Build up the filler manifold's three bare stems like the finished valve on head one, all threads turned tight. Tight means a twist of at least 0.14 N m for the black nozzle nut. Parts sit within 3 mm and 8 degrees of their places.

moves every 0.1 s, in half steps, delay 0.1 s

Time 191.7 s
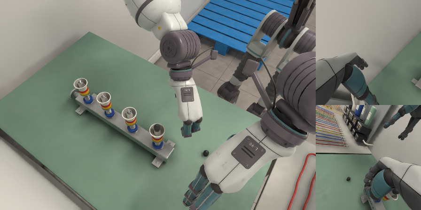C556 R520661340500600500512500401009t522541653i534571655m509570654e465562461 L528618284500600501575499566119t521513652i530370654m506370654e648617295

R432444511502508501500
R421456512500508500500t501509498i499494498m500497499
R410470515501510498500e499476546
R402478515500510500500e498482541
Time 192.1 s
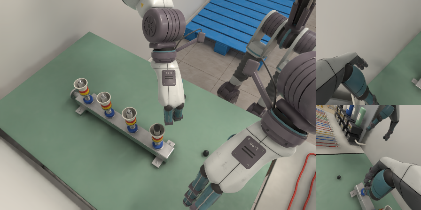C556 R505645342499600500504500400009t521541653i534571655m509570654e464553470 L528617284500600501575499566119t521513652i530370654m506370654e648618295

R396486515500510500500e499490537
R397504518502510501500t501511497m500496498e498502535
R398502514499508502500t501512497i498493498m500495498e498506527
R408514515500506500500t502513496m500494498e498510522
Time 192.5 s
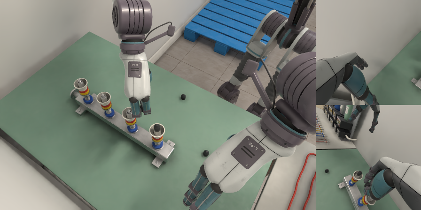C556 R483642345500600500497500400009t521541653i534571655m509571654e464551478 L528617284500600501575499566119t521513652i530370654m506370654e648617296

R430516513500504500500i498492497
R450504506
R476504503
Rt501509497i499494498m500497498
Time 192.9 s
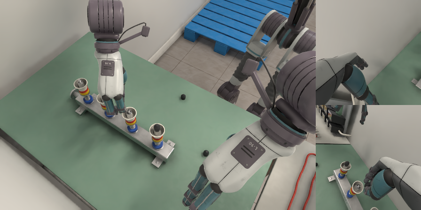C556 R467645348500600500494500400009t522541653i534571655m509570654e464553482 L528617284500600501575499566119t521513652i530370654m506370654e648617295

R502500501
hold
Rt501509498
hold
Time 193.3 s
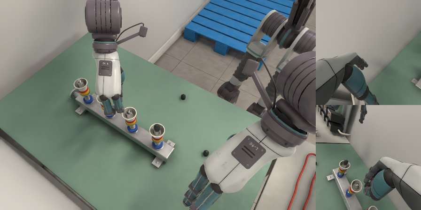C556 R466645348500600500494500400009t522541653i534571655m509570654e464554482 L528617284500600501575499566119t521513652i530370654m506370654e648618295

R506502500
R517502499
R528504498
R532504499
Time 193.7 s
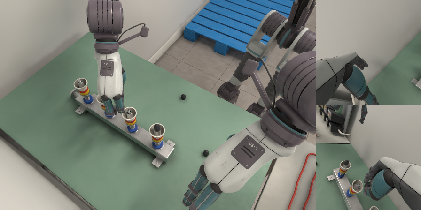C556 R467645348500600500493500400009t522541653i534571655m509570654e464554482 L528617284500600501575499566119t521513652i530370654m506370654e648618295

R527508500
R515514500
R506518500e500502494
R502516501
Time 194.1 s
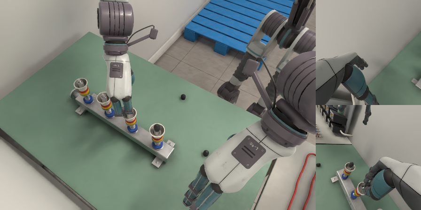C556 R473647348500600500493500400009t522541653i534571655m509570654e464554481 L528617284500600501575499566119t521513652i530370654m506370654e648617295

R500512500
R500510500
R500506500
Rt501511497
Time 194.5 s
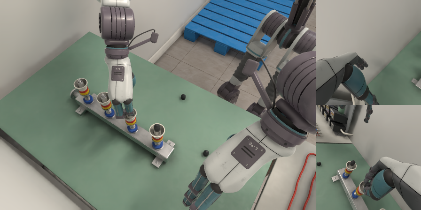C556 R474650348500600500494500400009t522541653i534571655m509570654e464555480 L528617284500600501575499566119t521513652i530370654m506370654e648618295

Rt501513497i499493498m499496499
Rt502514496
hold
R500504500500514500500e499510502
R500504500500536500500i498493497
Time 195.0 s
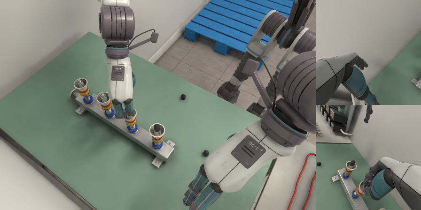C556 R474650348500600500492500400009t522541653i534571655m508570654e464555480 L528617284500600501575499566119t521513652i530370654m506370654e648618295

R498502499500552500500
R499502498500558500500
R499502498500568500500
R498502499499580502500e502520459
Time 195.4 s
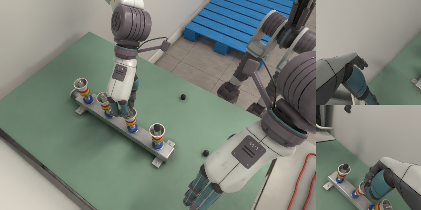C556 R474650348501600500456501410009t521541653i534571654m508570654e463559480 L528617284500600501575499566119t521513652i530370654m506370654e648618295

R499502498499590502500
R499502498499600502500e508516417
R498502499502608501500
R498502499502610501500e519520391
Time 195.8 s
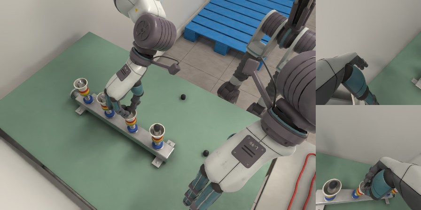C556 R474650348501600499409501459009t521541653i534571654m508569654e464563469 L528617284500600501575499566119t521513652i530370654m506370654e648617295

R498502499502612501500
R498500499504612501500e529526394
R499502502504612501500e534490391
R500502500504610501500e538446392
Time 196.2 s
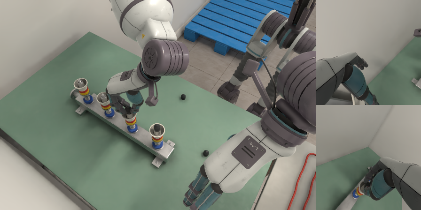C556 R474650348502600499408502539008t521541653i534571654m508569654e469569448 L528617284500600501575499566119t521513652i530370654m506370654e648617295

R500500500504598501500e537436409
R499500502504558501500
Re510488480
hold
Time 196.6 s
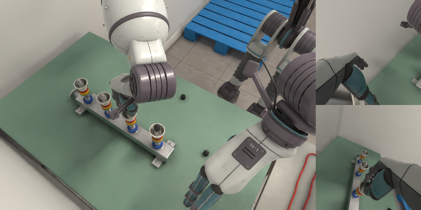C556 R474650348500600499442501581009t521541653i534571654m508570654e475559431 L528618283500600501575499566119t521513652i530370654m506370654e648617295

hold
Rt501509498i499495499m500498499e501492498
R497502503t500502500i500499500m500499500e501484496
R497502503500498500500t500499500i500501500m500501500e503478497
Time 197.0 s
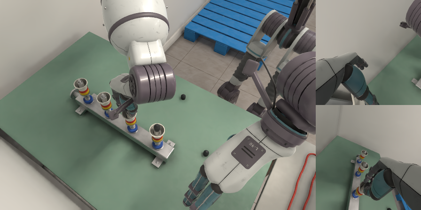C556 R474650348500600500442500582009t522541653i534571654m508569654e475558430 L528618284500600501575499566119t521513652i530370654m506370654e648617295

R497502503500490500500e502476499
R498500501500452500500t500500499i500502500m500502500e494468519
R498502501500414500500m500502500
R498498501500394500500t500498499i500504500m500505500
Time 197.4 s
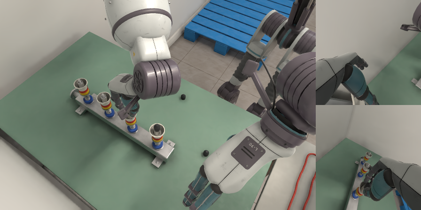C556 R473650348501600500431500572013t521538653i534572654m508570654e475553431 L528618284500600501575499566119t521513652i530370654m506370654e648618295

R499496502500390500500t500496500i500506500m500508500
R499498502499388502500
R500498500498388501500t500498500i500504500e475476601
R500500500498390499500t500501500m501502501
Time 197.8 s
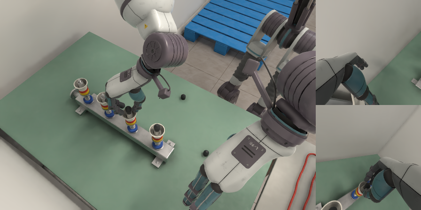C556 R473651348500600502400500491023t521534653i534578654m508578654e470547447 L528617284500600501575499566119t521513652i530370654m506370654e648617295

R501496498499390498500t500502500e482482603
R500500500499396498500
R500496500496404499500e493480573
R500498500496420499500
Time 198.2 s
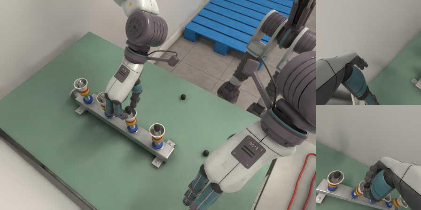C556 R473650348499600502436501423023t522536653i534579654m509580655e466543466 L528617284500600501575499566119t521513652i530370654m506370654e649617296

R501498498499442498500
R501498498499456498500
R501498498499458498500e508468494
R500500500501460498500
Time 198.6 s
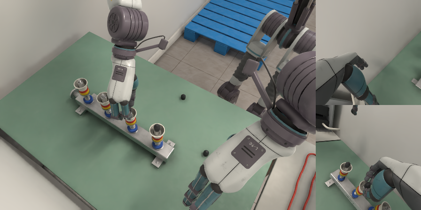C556 R473650348499600501474501404023t522536653i534579654m509580655e467538472 L528617284500600501575499566119t521513652i530370654m506370654e648617296

R499498498500462500500
R498500499500464500500e497508503
R500500500498464499500
R499502502501466498500e480576540
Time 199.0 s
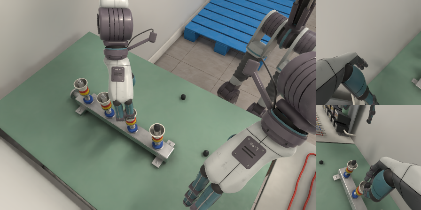C556 R473650348499600501502501400023t522536653i534579654m509580655e468534469 L528618284500600501575499566119t521513652i530370654m506370654e648617295

R498498501501466498500e481592536
R499500502500466500500e485588529
R501502502500464500500
R500500500500456500500
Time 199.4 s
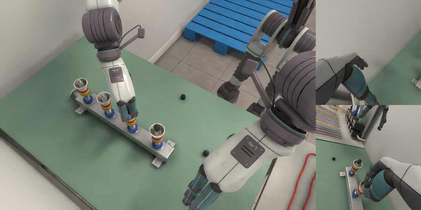C556 R473650348499600501527501404023t522536653i534579654m509580655e464551476 L528618284500600501575499566119t521513652i530370654m506370654e648618295

R500500500500442500500
R500504500501434498500e501558469
R500502500501424498500t500503500i500497500m500496500
R501500498500412500500t500504500i500496500m500494500e510536424
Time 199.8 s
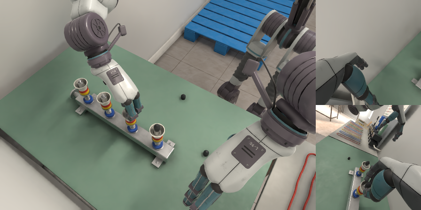C556 R473650348500600500565500424023t522536653i534579654m509579655e463565474 L528617284500600501575499566119t521513652i530370654m506370654e648618295

R502502499502418501500t500504500i500496500m500494500
R501500496502454501500t500504500i500495500m500499499
R502504501t500504500i500495500m500501499
Rt500499500i500495500
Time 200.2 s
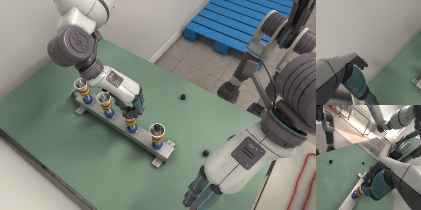C556 R474650348500600499592499461014t522540653i534574655m509574654e465571462 L528618283500600501575499566119t521513652i530370654m506370654e648617295

Ri500495500
R500500500502514501500i499495500
R499500498502552501500i499495500e492482548
R499500498500584500500t500504499i499499499m500499500
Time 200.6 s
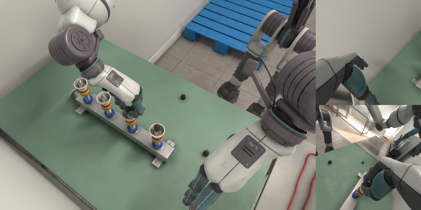C556 R474650348500600500588500453013t521539653i534569655m509576654e465571462 L528618284500600501575499566119t521513652i530370654m506370654e648617296

R498498499498584501500t501509498i499497498m499497499e492460571
R498500501496572501500t501514496i498494497m499495498
R499498498498566501500t501513497m499494498e499442533
R497500495498558499500t501511497i498492497
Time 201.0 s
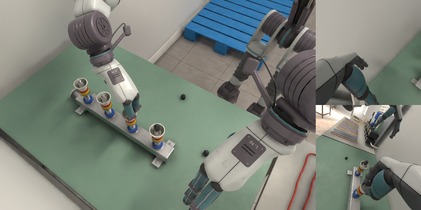C556 R474650349500600501547501412008t521543652i534569655m509575654e464563475 L528617284500600501575499566119t521513652i530370654m506370654e648617296

R497498497498548501500m500495498e505434504
R494498498498544501500
R494498498498542501500
R494500498500542500500e506456493
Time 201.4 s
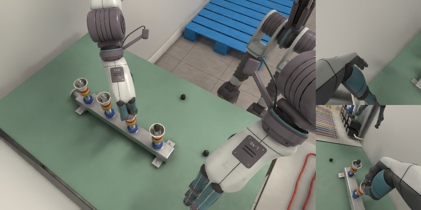C556 R474650348500600501517501401008t522542653i534569654m509573654e465549476 L528617284500600501575499566119t521513652i530370654m506370654e648617295

R496498499500542500500e501490504
R494498498499546502500e497514510
R494498500499550502500
R494500500499550502500
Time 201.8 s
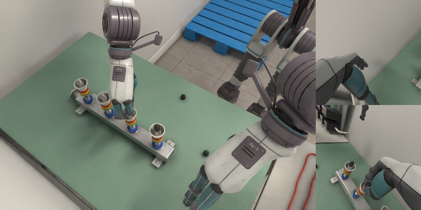C556 R474650348501600501485501401008t522542653i534568654m509573653e465546476 L528618284500600501575499566119t521513652i530370654m506370654e648617295

R494500500499552502500
R494498500499566502500e499520477
R494498500499582502500
R494500500501594502500e505514435
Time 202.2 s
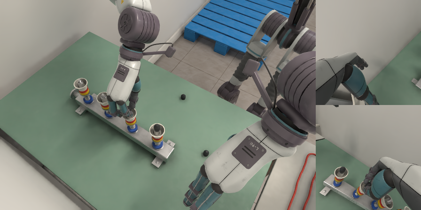C556 R474650348501600500446501416008t522542653i534569654m509573653e464551475 L528617284500600501575499566119t521513652i530370654m506370654e648618295

R494498500501602502500
R493498502501608502500e517512401
R494500505504612501500
R496500505504612501500e527524395
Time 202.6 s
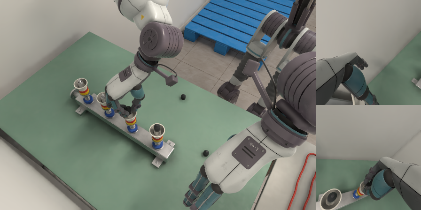C556 R474650348502600498401501484009t522541653i534568654m509573653e466555459 L528617284500600501575499566119t521513652i530370654m506370654e648617295

R498500506504612501500t499513496m500498499
R500500506504610501500t500507498i499497499m500499500e528532412
R500500506504610499500t501500500i500501500m500500501e530524419
R500500506504586499500t501500500m500501500
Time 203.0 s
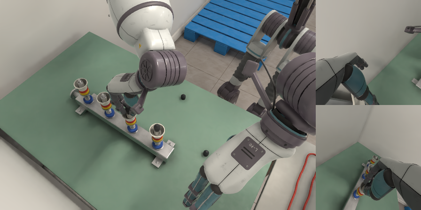C556 R473650348500600498421502562009t522541653i534568654m509572653e471561440 L528618283501600501575499566119t521513652i530370654m506370654e648617295

R502500507504542499500t500500499i500501500
R503502505504486499500t500500499i500501500m500502500
R499500502502432501500i500501500m500502500e487466530
R499500502502398501500t499497500i500505500m500505500
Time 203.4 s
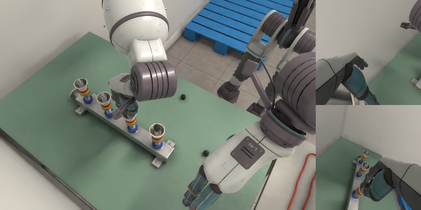C556 R473650348500600499437501578014t523538653i534570655m509573653e474564434 L528618284500600501575499566119t521513652i530370654m506370654e648617296

R501498502502388501500i500509500m500504500e474454574
R499498502500388500500m500503501
R500498500498388499500t499500500m500502501e474468597
R500500500498388499500t500501500
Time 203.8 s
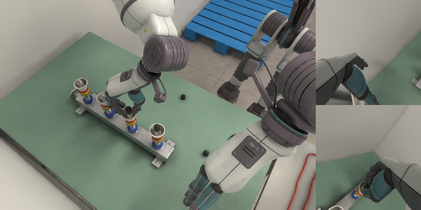C556 R473650348500600501401500512022t522535653i534578654m509578654e469555447 L528617284500600501575499566119t521513652i530370654m506370654e648617295

R502500501500388500500e481480607
R502498501500392500500t500501500
R502496501498398499500e492484583
R501502502499408498500
